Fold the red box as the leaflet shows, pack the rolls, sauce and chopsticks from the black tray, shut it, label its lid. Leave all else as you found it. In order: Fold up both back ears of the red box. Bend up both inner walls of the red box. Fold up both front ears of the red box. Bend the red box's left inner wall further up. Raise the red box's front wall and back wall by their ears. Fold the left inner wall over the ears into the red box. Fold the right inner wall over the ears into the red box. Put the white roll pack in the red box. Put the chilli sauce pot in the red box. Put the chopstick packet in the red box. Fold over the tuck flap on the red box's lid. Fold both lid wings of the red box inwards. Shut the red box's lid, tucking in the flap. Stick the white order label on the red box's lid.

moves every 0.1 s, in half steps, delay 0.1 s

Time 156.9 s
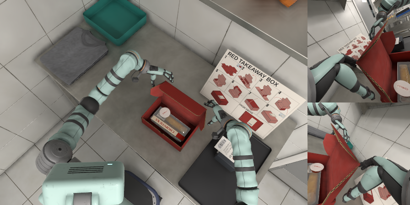C567 R566744338468592523490472596080t512493604i518586605m503586605e582722233 L514744378531592475405527484081t512507604i518413605m503414605e428744346

R489496495500506502500t500503500i499500500m500498500 L499496494498494500500t500494501m500501500
R487496495498510502500t500504500i500496500m500495500 L502496492496492501500t501486502i499507501m500503500
R482496496499516506500 L503498488494490499500t500497500i500502500m500504500
R480496498502520509500t500505500m500495500 L501498484493486496500t500499499i500501499m500505500
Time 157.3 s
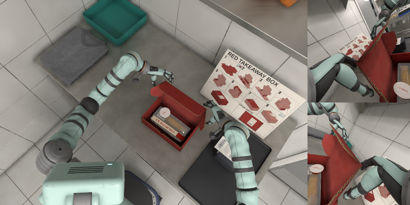C567 R564744337468592524496473596074t513497605i517584606m503584605e583721232 L514744377531591474406527480071t513501605i518418606m503415605e428744345

R480498500504520509500i500497500m500496500 L501496484493482494500t500501499i500500499m500505500e499524485
R482496500507520508500t500505500i500497500m500495500 L503496484493482492500t501498499i500502499m500505500
R484498500507518506500t501504500i500496500m500495500 L505498485495484493500t501496500i500504500m500505500
R485498501507516506500t501505500m500495500 L505498489497486493500t501495500i500504500m500505500
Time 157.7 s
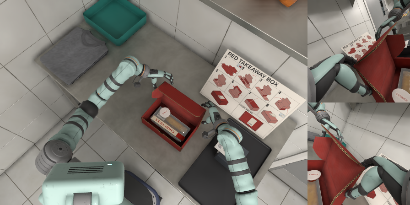C567 R560744338466589532512471595065t512501604i517578606m504578605e584720229 L516744374538589474410529468065t511499604i518420606m504422605e426749342

R489498502505514505500i500497500 L502496490497488493500i500505500
R492498500503510503500i500497500 L500498492497490493500t501498500i500501500m500501500
R494498499503506503500t502510500i500496500m500497500 L499498496499494496500t502489500i500505500m500503499
Rt502519499i500490500m500494499 Lt503479499i500512500m500507499
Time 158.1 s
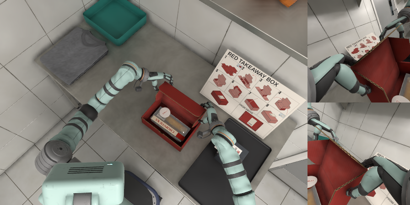C567 R558744338467586538522468592057t511504604i517575606m504573605e583722228 L517744372544586476415532459058t511496604i518425605m504426605e425753340

Rt501500500i500499500m500501500 L500496498t503473496i500516499m500509499
R498496500t501495500 Lt502506500i500497500m500498501
Rt501491500i501504499 Lt501515501i500492500
Rt502494500i500502500m500501500 Lt501519501i500491500
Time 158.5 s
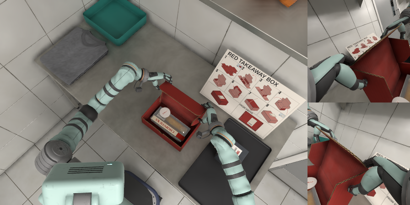C567 R558744338467586539524467591047t512511604i517570606m504571605e583723228 L517744372545586476415533458033t512479603i518435605m504433604e425753340

Ri500501500 L498498498t502513500i500497500m500498500
Rt502499500 Lt502507499
hold
R492500492503498497500t502502501 L494500490503502497500t502500500
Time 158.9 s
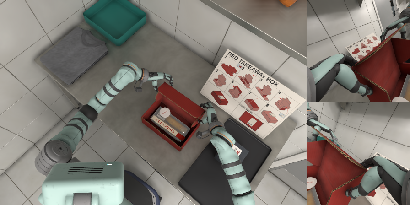C567 R558744339467586539524467591058t512502604i518573605m504573605e583723228 L517744372545586476415533458061t512500604i518426606m504427605e425753340

R485502484507492495500t502501501 L485502482506508493500t502501500
R477506474510488494500t501506501i500498500m500498500 L479506473508512492500t501494501i500501500
R472510469512484492500t500509500i500496500m500497500 L476510468510516492500
R472514471510482492500m500498500 L477514466510518494500t500494500
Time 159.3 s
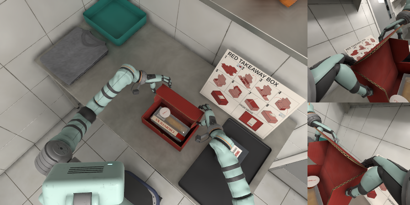C567 R555745336467585541518463591056t513504605i518573605m504573605e584724225 L514745369547585477415538464061t513501604i518427606m504427605e422757338

R471520473506482491500t501499500i500501500m500501500 L479520467509518496500t500496500i500501500m500502500
R473524476504482493500t501497500 L480524469509518498500t501495501i500503500m500503500
R475526476502482492500 L482526471509518498500t501499500i500499500m500499500
R474528478502482492500t501497499i501501500m500501500 L483528474506518499500
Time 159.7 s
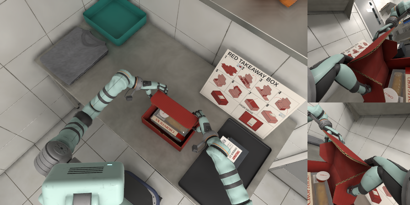C567 R550750330467585542503457590053t512507605i517573605m504572605e584726220 L510750362547585477412543479054t512495605i518428606m504429605e417761334

R476532480502484492500t502497499i501501500m500502500 L485530474506516501500t501501500i500498500m500497500
R479534483500486492500i501501500 L489532477508514502500t501501500e496516483
R481534484499486494500t502498500m500502500 L490534479508514502500t501502500i500498500m500498500e500516482
R482530488499488496500t502498500m500502500 L492532482506512501500
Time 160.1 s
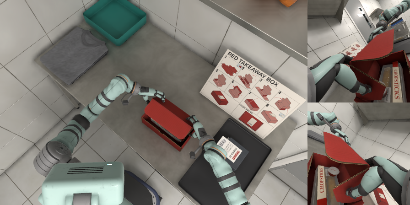C567 R545757326468586539489456589059t512503604i518576605m504574605e584728218 L507757357544586477410544492057t513496605i518425606m504426605e414765331

R486528491499492496500 L493526486504508501500
R491518494t501500501i500499500 L495516493
L498506498500502500500
Rt501502501i499498500 L498500498t501500500i501499500
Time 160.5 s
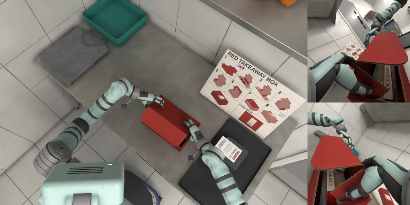C567 R543763324468587537483457588063t513501604i518577605m504575605e583730218 L505763354542588477410543499061t513498604i518423605m504425605e413767328

Rt502500500 Lt500493500i500503500m500502500
Rt501508501i500494501m500497500 Lt500492500i500504500
R500496498t500505501i500496501m500498500 Li500505500m500503499
R508492490496506499500t500501500i500499500m500501500 Lt501493500i500505500m500503499
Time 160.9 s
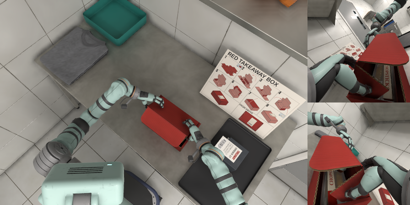C567 R543763324468587536483457588062t513501605i518576605m504575605e583730218 L505763354542587476410543499058t512496604i518424605m504426605e413767328

R514482481490514498500t500497500i500501500 Lt501494500i500506500m500503500
R511464476486520497500 Lt501494500m500503500
R507448477484522497500t500496500i500504500m500504500 Lt500496500
R498432481482526496500i500504500m500505500 Lt500497500i500504500m500501500
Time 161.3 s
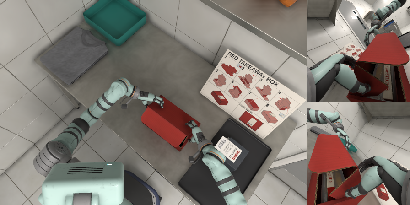C567 R545760320472590533490463592063t512501605i518577605m504575605e584726215 L506763354542587476410543499053t513492604i518425605m504429605e413767328

R488428489482528496500 Lt500499500
R478440499482528498500i500501500 Li500503500
R466460507480528498500t500499500i500501500m500502500 Lm500500501
R455482517480530498500 Lt500499500
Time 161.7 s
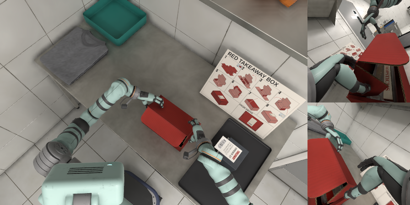C567 R544746318480594526509475596069t512498605i518580605m503580605e586718219 L505763354542587476410543499053t512493604i517425605m503429605e413767328

R447498525482530496500i500501500
R443504526482528496500m500501500 Lt501500500i500503500m500500499
R443506526480528496500t501499500i500501500m500501500
R445506527480530496500m500501500
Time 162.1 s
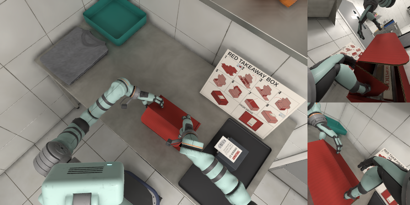C567 R533746322487598516530489595072t512497605i518582605m503581605e582714238 L505763354542587476410543499054t512493604i517425605m503429606e413767328

R447508527482528496500t500498500i500501500m500501500
R450514524484526499500m500501500
R459518518488520499500
R478526507492510498500
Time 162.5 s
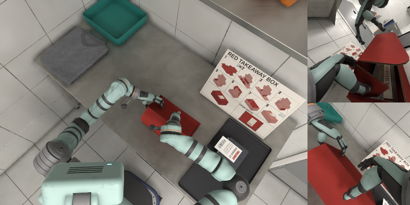C567 R522749328491600504549501587075t512495605i518583605m503583605e572709258 L505763354542587476410543499054t512494604i517424605m503429605e413767328

R494526501498504500500
R500514498
hold
hold
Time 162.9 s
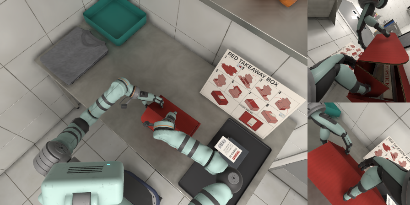C567 R519754330492600501553503584075t512495605i518583605m503583605e569711262 L505763354542587476410543499054t512494604i517425605m503429605e413767328

R499500496505500497500i500499500m500499500 Li500502500
R499502494507498495500t500502500i500498500 Li500501500
R501502494509498496500t500513502i499491501m500495500 Lt500501500i500499500
R501502494509498496500t500503500i500498500m500498500 L500496500m500499500
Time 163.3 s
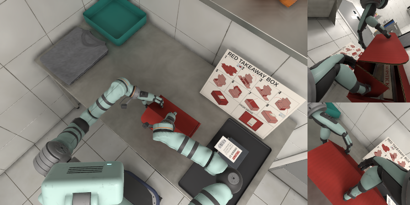C567 R519754330493600504553500585074t512496605i518582605m503582605e569711262 L505763354542587476410543499055t512494604i517424605m503429605e413767328

R501500496507500497500t500509501i500494501m500496500 L499486514t500502500i500498500m500498500
Rt500504500i500497500m500498500 L501480531503502503500t500503500i500498500m500497500
Rt500503500 L513490542510508508500t500504500i500496500m500495500
Rt500502500i500497500 L526508549515514516500t500507500i500494500m500491500
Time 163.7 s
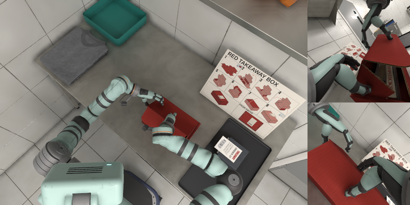C567 R519755329495600509553495585063t513502606i518577606m504578605e570713261 L505762358541588477410543500059t512496604i517422605m503427605e414764331

Rt500503500i500497500m500499500 L534518548520518519500t501506500i500497500
L538524549524520522500
R499498496i500497500m500499500 L540528550524520522500
Rt500502500 L536532543522520521500
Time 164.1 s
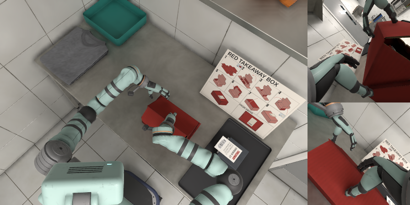C567 R519755329495600509553495585062t513503605i518577606m504578605e570713261 L512766369526595485406529518072t513503604i517418605m503419605e425754339

R499502496507500495500t500501500i500499500 L521548525519514516500
R499506496514498491500t500499500i500498500m500499500 L507562508512508509500
R497510495523498489500t500503500i500496500m500498500 L497554497507504504500
R499514496530498486500m500498500 L494536490
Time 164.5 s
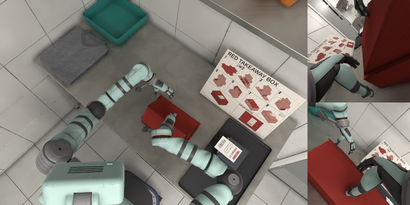C567 R520756329499599514552489585061t513502605i518576605m504577605e570714261 L517777376514599494406515531072t513503604i517418605m503419605e435748341

R501514496532496485500t500504500i500497500m500498500 L494516490
R502514498532496486500t500504500i500497500m500497500
R505514503520496492500t500504500i500497500
R508516510505498497500i500497500m500498500
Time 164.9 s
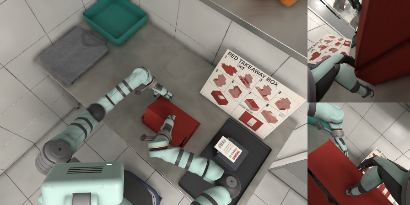C567 R520759330508593535547465581056t513505605i518572605m504575605e570721258 L516782375513599496406514532072t513503604i517418605m503419605e435750339

R511516515491502502500t499501500i499500500
R513516517486504507500t499498499i500503500m500502500
R507520508495502503500t499497499i500505500m500504500
R499524496507500497500i500505500e497514497
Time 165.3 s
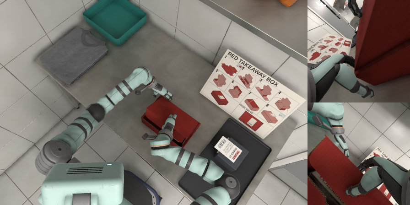C567 R522762332507594532548469582056t513504605i517572605m504573605e570722258 L516782375513599496406514532072t513503604i517418605m503419605e435750339

R494524490509498496500
R492518490509498496500i500502500
R495510493
R499504496502500498500
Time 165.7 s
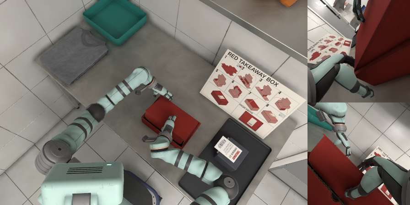C567 R521767332509592537547463580065t513500604i517578605m503578605e570725257 L516782375513599496406514532072t513503604i517418605m503419605e435750339

Rt499503501i500499500
Rm500498500
Rt499504501i500498500
Rt499508500i500496500
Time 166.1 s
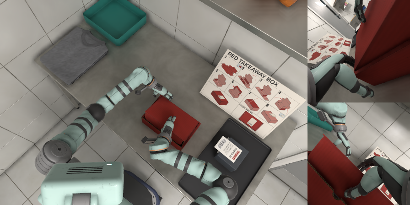C567 R521768331509592538547462580065t513500605i518578605m503578605e569726257 L516783375513599496406514532072t513503604i517418605m503419605e435750339

Rt500509500i500495500m500498500 L500496498
Rm500497500
hold
Ri500496501
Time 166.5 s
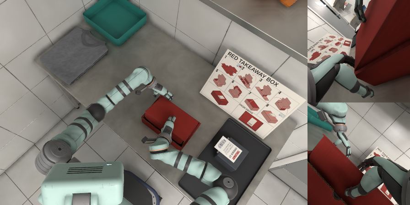C567 R521768331509592538547462580062t514503604i518577605m504578605e569726257 L516782375513599496406514532072t513503604i517418605m503419605e435750339

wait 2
R496500499t500503500i500498500m500499500
R492504498498502498500t500499500i500500499m500501500
R488506497497502497500t500498500i500501500m500501500
R484508497497500497500t501500500
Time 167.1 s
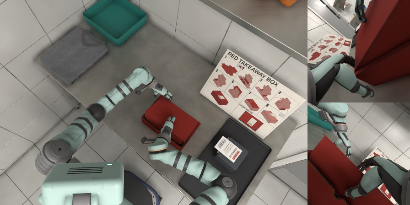C567 R521768331511592538547462580065t513501604i517578605m503579605e569727257 L516782375513599496406514532072t513503604i517418605m503419605e435750339

R485508495494500499500t501501500m501500500
R486510491494500501500t501501500i500499500
R488510487493500503500t500494500i501505500m500505500
R489510485491498504500t500497500i501501500m500502500
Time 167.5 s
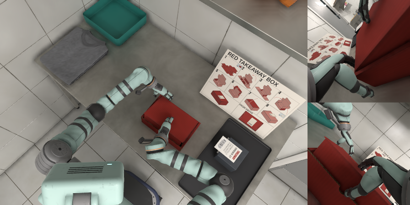C567 R518770330511593534547465581069t514500604i517581605m504582605e567729259 L516782375513599496406514532072t513503604i517418605m503419605e435750339

R491508486491498504500t499493500i501505500m500506501
R490510488493500505500t499497501i501501501m500502501
R490510488493500505500t500494499i500504499m500506500
R492510488t500496499i500503499
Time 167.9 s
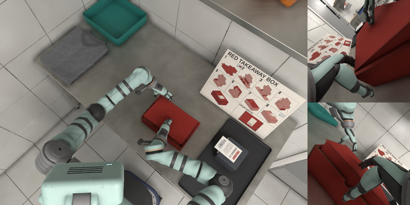C567 R517773328509595530548470583080t513493604i518588604m503590605e566730259 L516782375513599496406514532072t513503604i517418605m503419605e435750339

R494510490495498503500t500495499i500504499m501504499e500498502
R493510492495500503500t500498499i500501499m501500499e502496502
R495512493495500503500t500498499i500501500m501500499
R495514493495500503500t500498499m501499499
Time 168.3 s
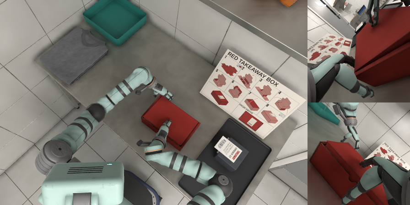C567 R515775326506596526548474584080t513488603i518592603m503597603e566731259 L516782375513599496406514532072t513503604i517418605m503419605e435750339

R495512493495500503500
R497510495m500497500
Rm500495501
Ri500498500m500494501
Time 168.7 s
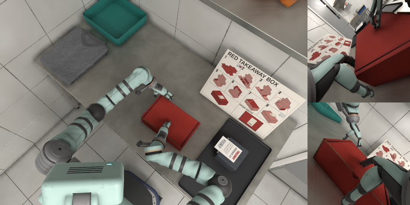C567 R515778325505597524549477584080t513487602i518595602m504599601e566732258 L516782375513599496406514532072t513503604i517418605m503419605e435750339

Rm500493502
Ri500497500m500493502
R501496496t500503501i500496502m500494502
R505478497t500509503i500491504m500490504
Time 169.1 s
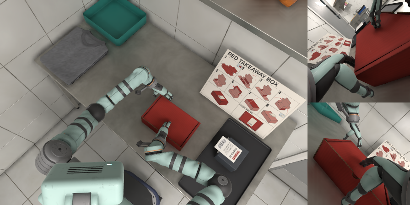C567 R515778325505597524548477584080t513486602i518592602m504597602e566732258 L516782375513599496406514532072t513503604i517418605m503419605e435750339

R513458497498498502500t500512502i500491503m499487503
R528444496491490504500i500490502m500489502
R542440497484482507500i500490500m500490500
R554448497476472509500t500500501i500488500m500488500
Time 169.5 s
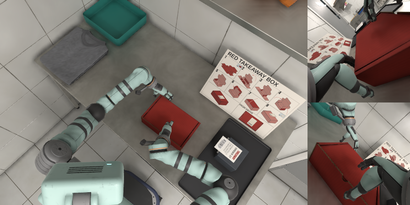C567 R518771324503598521546480587074t513497604i518583605m503585605e570726256 L516782375513599496406514532072t513503604i517418605m503419605e435750339

R562462499469464510500t500487497i500489500m500488500
R561468501467462511500t500488497i500488500m500488500
R561472501467462509500i500489500m500488500
R561476501468460505500t500501501i500499500m499500500
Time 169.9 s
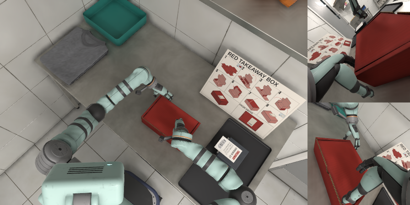C567 R532762324492600496521506598067t513488602i518566606m504569605e579712247 L516782375513599496406514532072t513503604i517418605m503419605e435750339

R559484501467460503500t500515505i499495499m500498500
R557490502465460501500t500504502i500497500m500496500
R557494500466460499500t500505501m500495500 L498498498
R555500500466460495500t500506499m500496500
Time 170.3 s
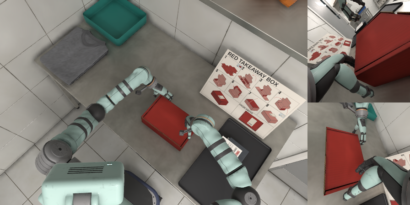C567 R545759324496595469491531595055t513495605i518561605m503564605e579706246 L516782375513599496406514532072t513503604i517418605m503419605e435750339

R555508500467460491500t500511500m500498500
R554514497468460489500t500510500 L498496498
R554518497468460487500t500511500
R554524497469462483500t500511500
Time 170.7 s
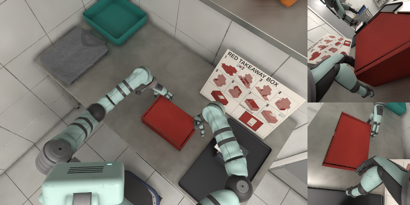C567 R559761323513584447467554578043t513505605i518560606m503561605e574706255 L516783375513599496406514532072t513503604i517418605m503419605e435750339

R554528497469462481500t500511500
R554532497472460479500t500508499i500494499m500497500
R552534497474460478500t501519495i499486496m500493498
R542530495480468479500t500503500i499500500m500499500
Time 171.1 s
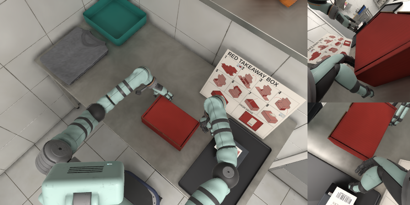C567 R570767323536570438457571555031t513516605i518559605m503560605e566709266 L516783375513599496406514532072t513503604i517418605m503419605e435750339

R530522494485476482500t500497501i500507501m500503501
R515510495492486490500m500504501
hold
Ri500501500
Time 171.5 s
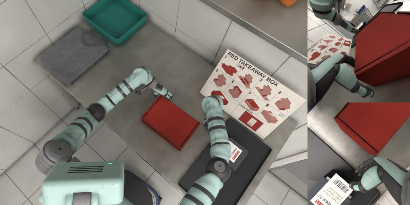C567 R578772322555557439457582538028t513519604i517560605m503560605e560713271 L516783375513599496406514532072t513503604i517418605m503419605e435750339

hold
R499500496t500503500i500498500m500497500
R505512487t500504499i500499500m500499500
R511522478t500508498i500496499m500498499
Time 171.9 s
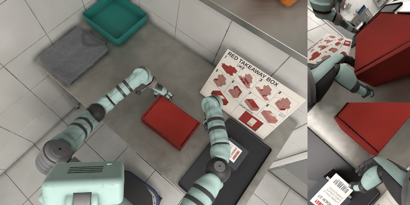C567 R578772322555557439457582538028t513519605i518560605m503559605e560713271 L516783375513599496406514532072t513503604i517418605m503419605e435750339

R516520475t500501500i501500500m501500500
R521512472t500503500i500498500m500499500
R520506474t500505499i500497500m500498500
R518502475t500498500i500499500m500499500
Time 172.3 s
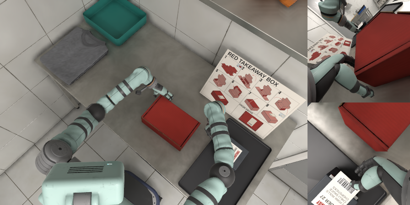C567 R582777317555557439457582538022t513523604i518558605m504558605e564715266 L516783375513599496406514532072t513503604i517418605m503419605e435750339

R517500477
R515498479
Rt500498501
hold
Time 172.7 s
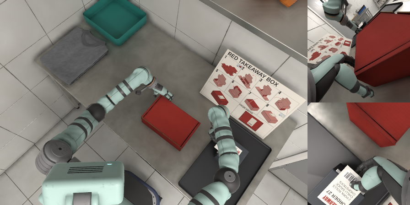C567 R586778313555557439457582538023t513522604i518557605m504557605e568716262 L516783375513599496406514532072t513503604i517418605m503419605e435750339

R498496498
Rt500505500i500496500m500496500
Rt500506500
Ri500496500m500496500
Rt500505500i500496500m500496500
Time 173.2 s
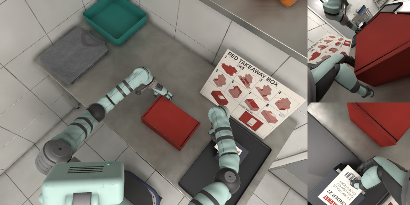C567 R586777313555557439457582538016t513525605i518554605m504554605e568716262 L516783375513599496406514532072t513503604i517418605m503419605e435750339

Rt500505500i500496500m500496500
Ri500496500m500496500
Rt500505500i500496500m500496500
Rt500505500i500496500m500496500
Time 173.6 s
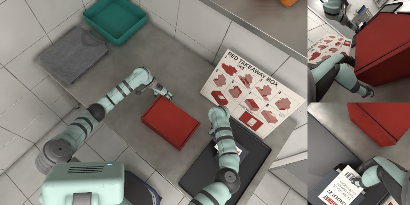C567 R586777313555557439457582538007t513530605i518550605m504550605e568716262 L516783375513599496406514532072t513503604i517418605m503419605e435750339

Rt499500500i500496500m500496500
Rt500499499i500495500m500496500
Ri500495500m500496500
Rt500506499i500499499m500501500
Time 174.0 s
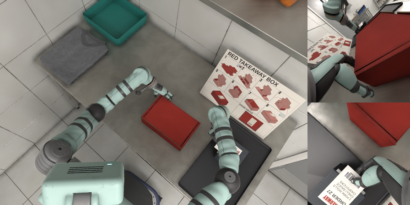C567 R586777313555557439457582538002t513530605i518545606m504545605e568716262 L516783375513599496406514532072t513503604i517418605m503419605e435750339

Rt501511497i499497498m500500499
Rt501512497
Rt501509497i499496498
R498494498 L500484500t500494500i500507500m500506500
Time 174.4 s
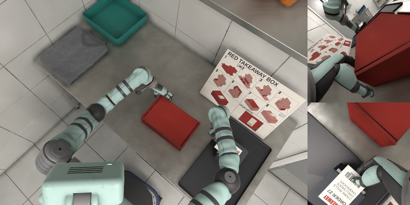C567 R586777313555557439457582538000t513533604i518546605m504545605e568715262 L516782375513599496406514532072t513503604i517418605m503419605e435750339

R498488498 L503464505
R498480498 L507452504496496499500t500494500i500507500m500506500
R498474498m500498499 L510448494490488500500t500494500i500507500m500505500
R498460500t500506498 L508458483485480501500t500494500i500506500m500505500e504498499
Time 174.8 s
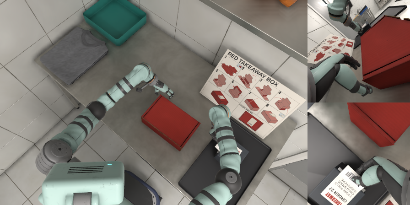C567 R586775312555557439457582538000t513535604i517545605m504545605e569714261 L517775376513599494405515529059t513497604i517426605m503425605e435747341

R496438499 L506472475481476502500t500494500i500506500m500505500e499510494
R490424500500494500500 L504484470477472501500t500495500i500506500m500505500
R475424503500484500500 L504488470477472501500t500495500i500505500m500505500
R458438507500472500500 L504486470477472501500t500495500i500505500m500505500
